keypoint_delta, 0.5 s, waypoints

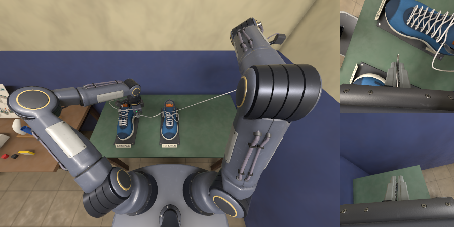R 396 327 432, 64 77 -9, -14 0 -99, 3. L -205 593 418, -9 100 -2, -39 -2 92, 4. Base. Head 0 54. Camera 803, 0 81 59, 100 0 0

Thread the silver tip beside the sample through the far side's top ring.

R500500500500499496501499504 L482384530459491493447490498
